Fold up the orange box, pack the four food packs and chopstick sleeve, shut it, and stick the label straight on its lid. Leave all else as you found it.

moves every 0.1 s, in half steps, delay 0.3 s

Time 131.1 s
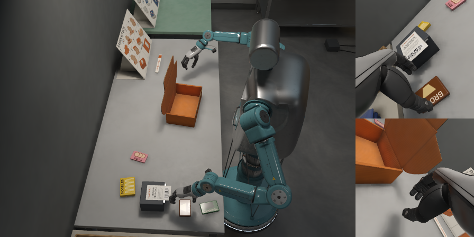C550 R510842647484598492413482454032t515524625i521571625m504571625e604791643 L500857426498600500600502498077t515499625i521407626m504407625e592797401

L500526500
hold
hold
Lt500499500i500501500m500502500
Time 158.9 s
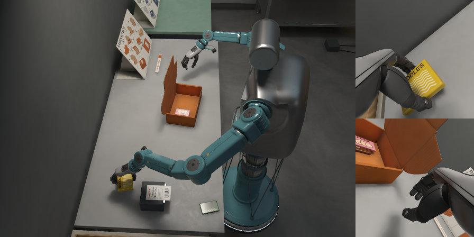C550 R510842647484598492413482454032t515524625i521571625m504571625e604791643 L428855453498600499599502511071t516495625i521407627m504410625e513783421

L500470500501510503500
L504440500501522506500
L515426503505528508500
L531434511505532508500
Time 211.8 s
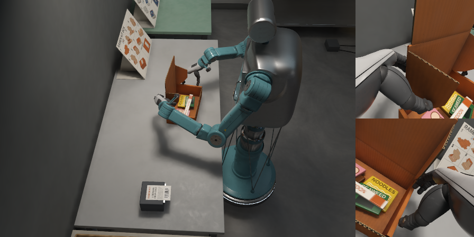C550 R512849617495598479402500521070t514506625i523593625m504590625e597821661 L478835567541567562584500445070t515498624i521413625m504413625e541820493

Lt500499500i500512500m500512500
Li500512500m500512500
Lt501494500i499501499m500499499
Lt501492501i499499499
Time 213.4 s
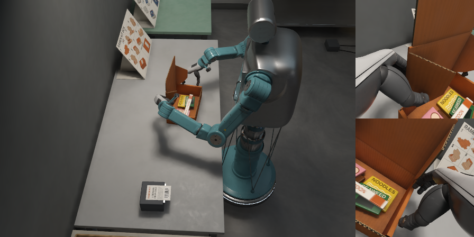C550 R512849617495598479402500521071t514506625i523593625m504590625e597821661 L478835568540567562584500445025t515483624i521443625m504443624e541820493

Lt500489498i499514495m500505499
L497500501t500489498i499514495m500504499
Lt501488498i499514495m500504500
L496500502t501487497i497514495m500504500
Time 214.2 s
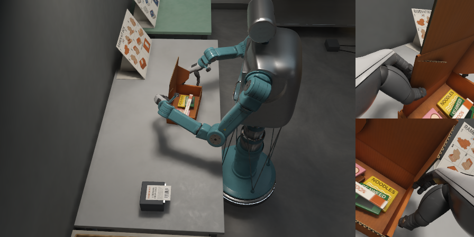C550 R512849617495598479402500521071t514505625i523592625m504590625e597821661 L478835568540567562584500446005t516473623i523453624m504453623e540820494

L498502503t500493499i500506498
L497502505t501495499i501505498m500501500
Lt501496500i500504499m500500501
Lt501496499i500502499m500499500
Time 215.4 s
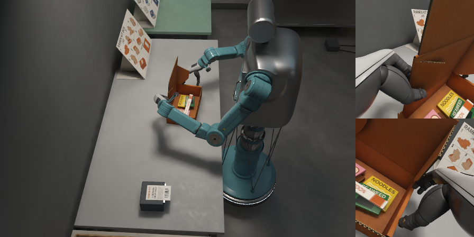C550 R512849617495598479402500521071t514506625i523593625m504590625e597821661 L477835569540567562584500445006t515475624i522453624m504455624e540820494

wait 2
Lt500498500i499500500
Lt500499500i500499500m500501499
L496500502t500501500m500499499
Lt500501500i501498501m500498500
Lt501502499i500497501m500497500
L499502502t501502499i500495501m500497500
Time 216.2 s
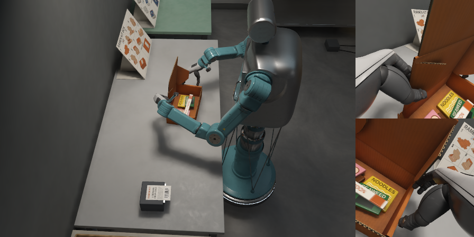C550 R512849617495598479402500521071t514506625i523593625m504590625e597821661 L477834569540567562584500445008t514477625i521454624m504454625e540820494

Lt501505499i500490499m500487500
Lt501508499i501472499m500481500
Lt502511500i501466496m500478501
Lt502509500i500477499m500485501
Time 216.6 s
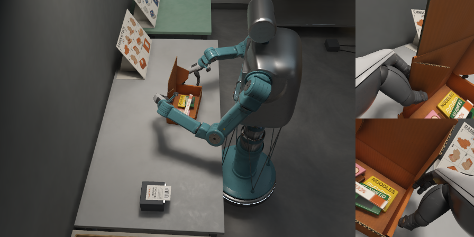C550 R512849617495598479402500521071t514506625i523593625m504590625e597821661 L477834569540567562584500445014t514481624i521453625m504452625e539820494

Li499495501
Li499504503m500497500
Lt501499500
Lt501498500
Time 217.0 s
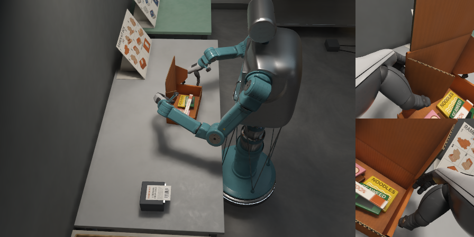C550 R512849617495598479402500521071t514505625i523593625m504590625e597821661 L477834569540567562584500445053t515493624i522421623m504429625e539820494

Lt501496500
Li500501500
Lt500495501
Lt500495501
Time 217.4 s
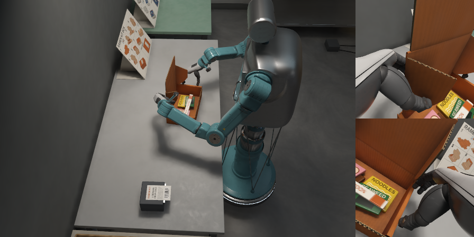C550 R512849617495598479402500521071t514505625i523593625m504590625e597821661 L477834569540567562584500445054t516495624i521425626m504426625e539820494

hold
Lt500496500
hold
Lt500497500
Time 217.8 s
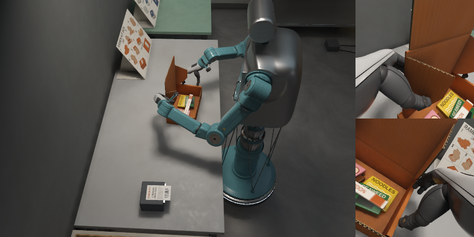C550 R512849617495598479402500521071t514506625i523593625m504590625e597821661 L477834569540567562584500445051t516492624i521426626m504426625e539820494

hold
Lt499498500
hold
hold
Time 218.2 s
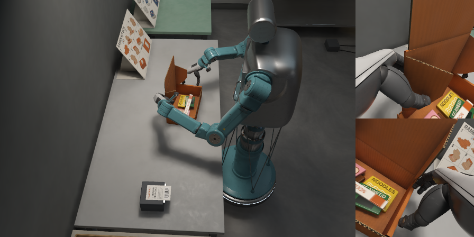C550 R512849617495598479402500521071t514506625i523593625m504590625e597821661 L477834569540567562584500445048t516489625i521426626m504426625e539820494

hold
hold
Lt499499500
hold
hold
Lt499500500
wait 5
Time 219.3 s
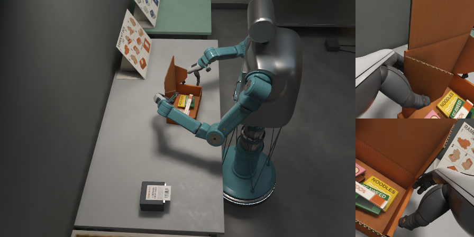C550 R512849617495598479402500521071t514506625i523593625m504590625e597821661 L477834569540567562584500445049t515490625i521426626m504426625e539820494

Lt501500500
hold
hold
hold
Lt500499500
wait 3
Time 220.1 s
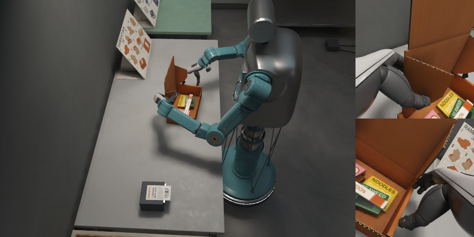C550 R512849617495598479402500521071t514505625i523593625m504590625e597821661 L477834569540567562584500445050t515491624i521426626m504426625e539820494

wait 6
L494502501
L493494488
L491482470
L490472453
L491466444
L494460439498498503500t500499500
L497450438496496509500t500498500
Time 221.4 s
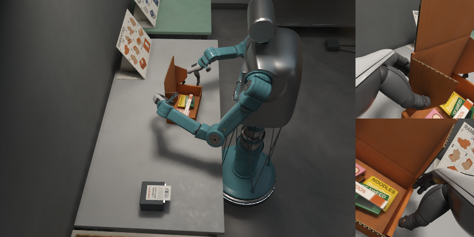C550 R512849617495598479402500521071t514505625i523593625m504590625e597821661 L476832565540567562584500445049t515490624i521426626m504426625e539819492

L501442443492494519500t500496500
L504436453489490528500t500495500
L508434462487488532500t500495500
L509436468487488532500t500495500e515496469
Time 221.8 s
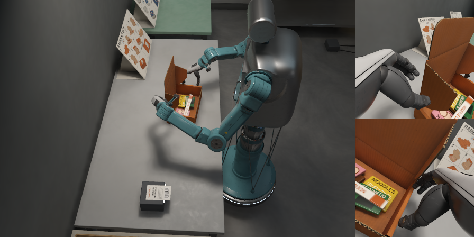C550 R512849617495598479402500521071t514505625i523593625m504590625e597821661 L476822552535570562585504447048t515489625i521426626m504426625e539817484

L507440471487488535500t500495500
L507442478487488535500t500497500
L504446493488486533500
L503452509491484532500
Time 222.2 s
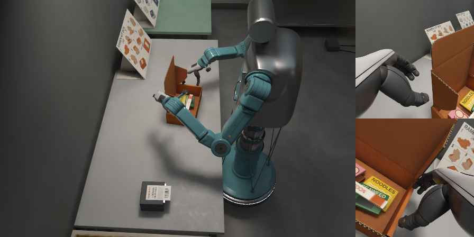C550 R512849617495598479402500521071t514505625i523593625m504590625e597821661 L477808544512582557586520454042t515483625i521426626m504426625e542815475

L503460528491484532500
L503464540491482532500
L502466549493482533500
L502466549493482533500
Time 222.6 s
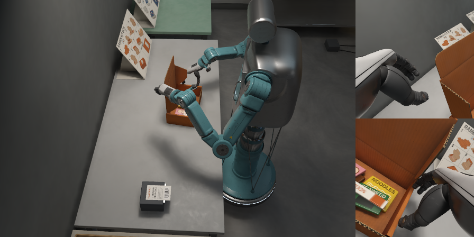C550 R512849617495598479402500521071t514505625i523593625m504590625e597821661 L477798543485586550584537461040t515481625i521426626m504426625e544815473

L502466549493482533500
L502466549492482535500
L500468555493482533500
L502468563493480533500
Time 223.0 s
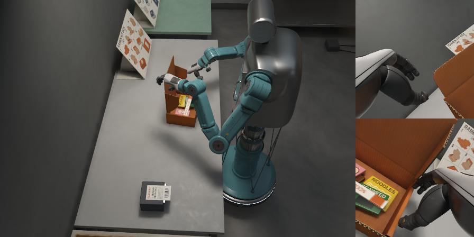C550 R512849617495598479402500521071t514505625i523593625m504590625e597821661 L478790552459581541577555469040t515481625i521426626m504426625e542817481

L508472576494484527500
L516484594495490518500e477492576
L516494596e459474552
L513500582e454466534
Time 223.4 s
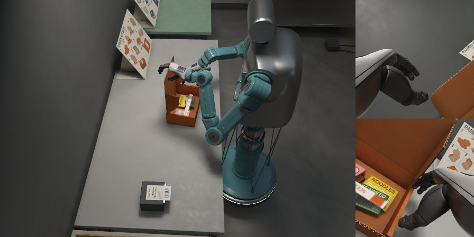C550 R512849617495598479402500521071t514505625i523593625m504590625e597821661 L478782564436570530566571475040t515481625i521426626m504426625e540820495

L507500555500500500500e465472520
L501502524e483486508
hold
L497502501
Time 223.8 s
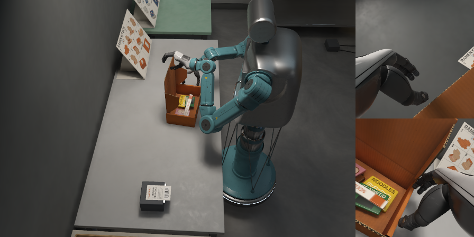C550 R512849617495598479402500521071t514505625i523593625m504590625e597821661 L482780582431567527562574476040t515481625i521426626m504426625e533816508

hold
L494506501
L490528501500498500500e501502479
L487552501e510510470
L488562500e520516470
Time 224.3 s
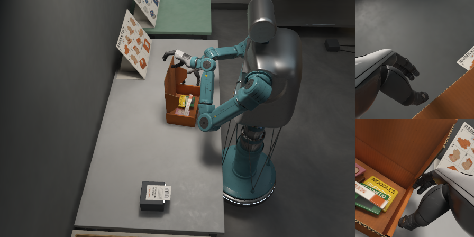C550 R512849617495598479402500521071t514505625i523593625m504590625e597821661 L482780583431567527563574476040t515481625i521426626m504426625e531815509

L493558500e525520476
L496554502e525516480
L498550503e521514483
L497532501
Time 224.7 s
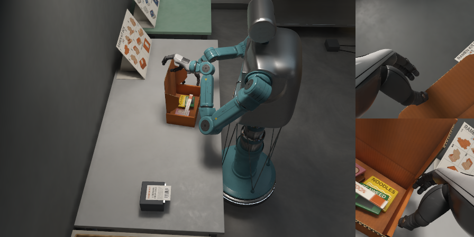C550 R512849617495598479402500521071t514505625i523593625m504590625e597821661 L481789583430567526563574477040t515481625i521426626m504426625e533817505

hold
hold
hold
Lt500495500i500506500m500505500
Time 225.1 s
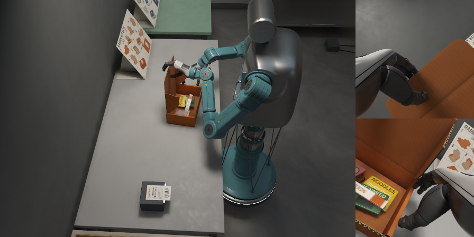C550 R512849617495598479402500521071t514505625i523593625m504590625e597821661 L481798583430567526563574477040t515481625i521426626m504426625e538819501

hold
Lt500495500i500506500m500505500
L496502502t500495500i500506500m500505500
Lt500495500i500506500m500505500
Lt500495500i500506500m500505500
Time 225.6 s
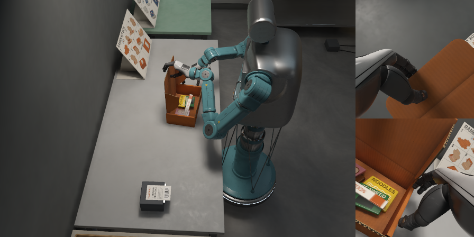C550 R512849617495598479402500521071t514505625i523593625m504590625e597821661 L481798583430567526563574477032t515477625i521431626m504430625e538819501

Lt500495500i500506500m500505500
Lt500495500i500506500m500505500
Lt499500500i500501500m500505500
Li500501499m500506499
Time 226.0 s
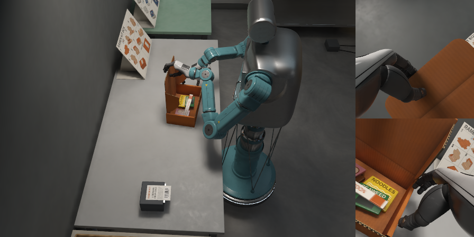C550 R512849617495598479402500521071t514505625i523593625m504590625e597821661 L481798583430567526563574477020t516472625i521438626m504436626e538819501

Lm500506500
Lm500505500
Lm500505500
Lt500492498i500504499m500502499
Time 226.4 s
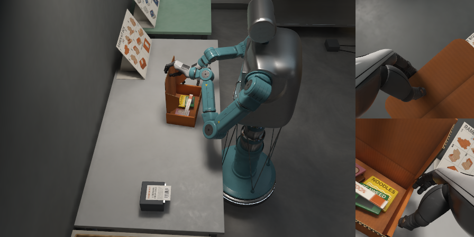C550 R512849617495598479402500521071t514505625i523593625m504590625e597821661 L481798583430567526563574477015t515471625i521439626m504443625e538819501

Lt502477492i499514495m500505496
Lt504465484i499522490m500509494
L503506499t504464482i499524488m500510494
L514510497t504467484i498520490m501510494
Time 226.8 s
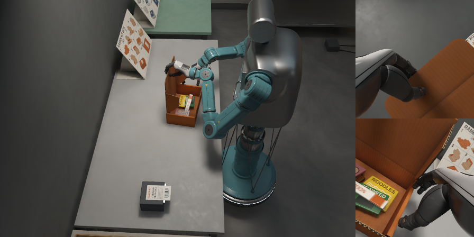C550 R512849617495598479402500521071t514505625i523593625m504590625e597821661 L481798583430567526563574477010t515469624i521440625m504448625e538819501

L519520496i497518491m502510494
Rt501500500 L518534495t504470485i499519491m502511494
Rt501501500i498495501 L517546496501500503500
Rm500499500 L516556498500500504500t502475487i498521490m497514492
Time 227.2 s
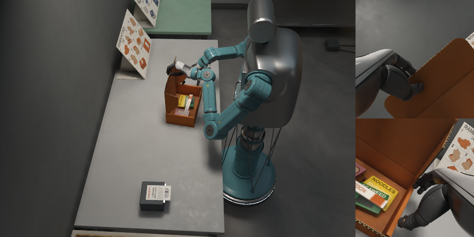C550 R512849617495598479402500521071t515505625i523593625m504590625e597821661 L483798583431567526563574477000t516462622i521446623m503449623e539820501

L507564500502500508500t503475487m496512494
Ri498495501 L497572501504498512500e533512471
L493564503502500511500e524508477
Rt501500500m500501500 L493538503t503473485i497520490m502514493
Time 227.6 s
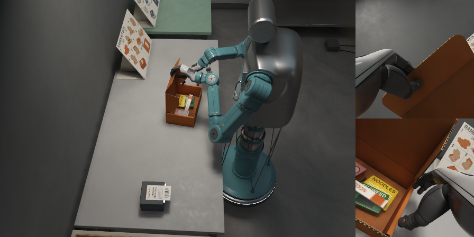C550 R512849617495598479402500521071t515506625i523594625m504590625e597821661 L488803581427563528559578479000t517454620i521443625m507445625e544823498

Ri498496501 L493524503498500499500t504471483
Rt501499500
hold
Lt501478489i497514494m501511495
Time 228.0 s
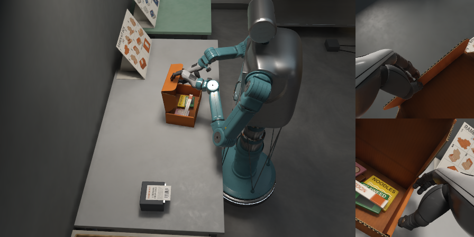C550 R512849617495598479402500521071t514506625i523594625m504589625e597821661 L488809581422556529552583481000t517459622i523446624m503445625e549825493

Lt500492497i499505498m500504498
Lt500501500i500499500m500499500
L495518504t500501500m500499500
Lt500502500i501499500m500499500
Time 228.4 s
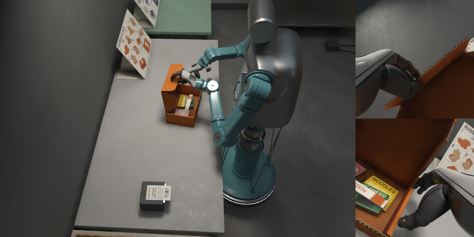C550 R512849617495598479402500521071t514505625i523594625m504590625e597821661 L488810581422555529552583481000t517459622i523445624m503444625e549825493

Lt500502500i501499500m500498500
Lt500506500i500495500m500493500
Lt499513501i499487500m500487499
Lt499518502i500480500m501481499
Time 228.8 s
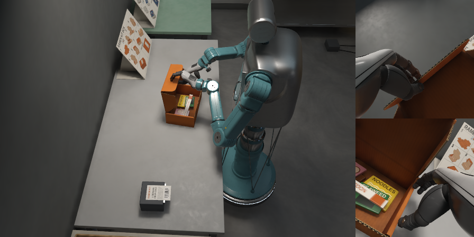C550 R512849617495598479402499521071t514505625i523593625m504590625e597821661 L488811582422556529553583481004t517461622i523443624m503442626e549825493

Lt499520502i497474499m501478498
Lt499520501i497472498m501479499
Lt499519500i497480499m500485500
Lt500519500i499488501m500487501
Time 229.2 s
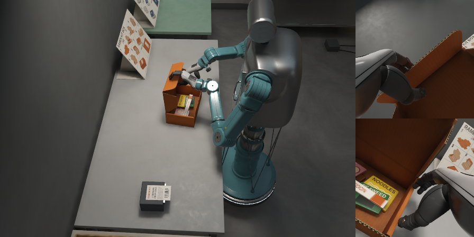C550 R512849617495598479402499521071t514505625i523593625m504590625e597821661 L488812582423557528554582480036t516476624i523425625m504425625e549825493

Lt500514500i500497502m500491501
Li501499502
hold
L497502501t500501500
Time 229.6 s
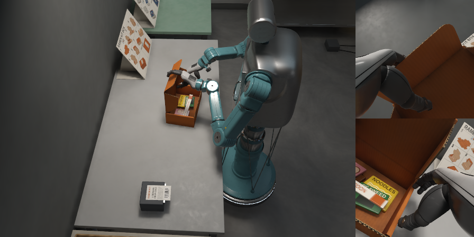C550 R512849617495598479402499521072t514505625i523593625m504590625e597821661 L488812582423557528554582480084t515500625i520399624m504404625e549825493

L506496499499500497500
L514488497497500493500i500501500
L518484498498500492500
L519482496498500492500i500501500
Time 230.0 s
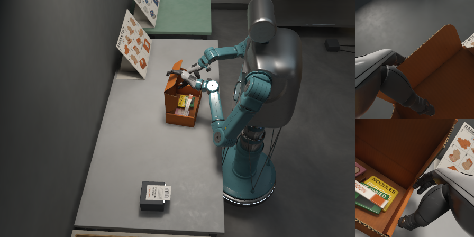C550 R512849617495598479402499521072t514505625i523593625m504590625e597821661 L488811582423557528554582480091t515506625i521398626m504401625e549825493

L522478495497500491500i500501500
L524470496495500490500
L527448496493500481500e480496542
L527428496490500472500e464488574
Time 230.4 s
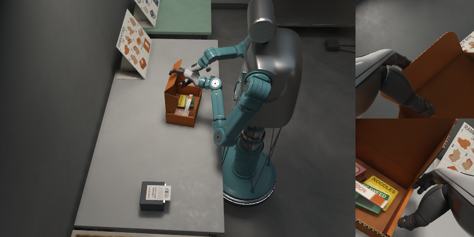C550 R512849617495598479402499521072t514505625i523593625m504590625e597821661 L493808580426562527558578479090t515506625i521400626m504401625e550825494

L508434505488500466500e454478597
L484450518487500465500e450466603
L460466529487498465500e449456598
Rt501500500 L447474535487498465500e440442578
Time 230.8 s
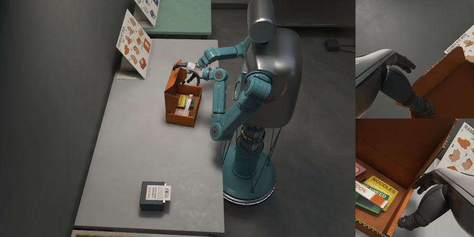C550 R512849617495598479402499521072t514505625i523593625m504590625e597821661 L499796579437574524569567475090t515506625i521401626m504401625e546825503

L441478536487498465500e428428556
L439478535488498466500e426418540
L442480534490500467500e436420532
L447484530490500472500e452428526
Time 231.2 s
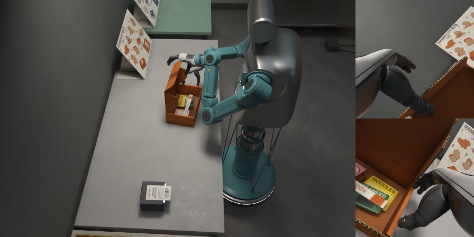C550 R512849617495598479402500521072t514505625i523593625m504590625e597821661 L492790585458589515584545470090t515506625i521401626m504401625e535816522

L466490519495500482500e473456516
hold
hold
hold
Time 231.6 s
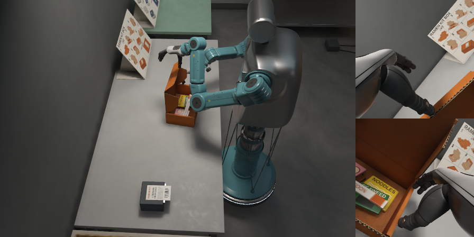C550 R512849617495598479402500521072t514505625i523593625m504590625e597821661 L482786591478597507592523467090t515506625i521401626m504401625e522799530

hold
hold
Rt501499500 L493522503e497504486
L491540503499500497500e494506472
L496544500498500496500e492504468
